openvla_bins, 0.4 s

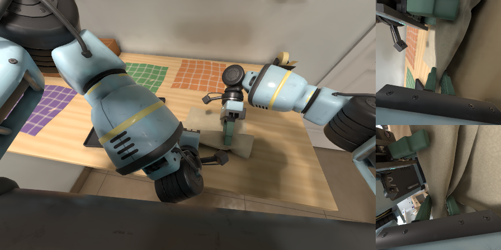R 125 53 433, -15 99 -5, 9 6 99, 33. L 16 40 446, 15 -31 94, -10 94 33, 12. Base. Head 5 55. Camera 430, 0 -57 -82

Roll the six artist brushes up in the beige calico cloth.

128 131 134 128 128 128 100 129 134 137 129 127 129 22 128 128 128 128 128
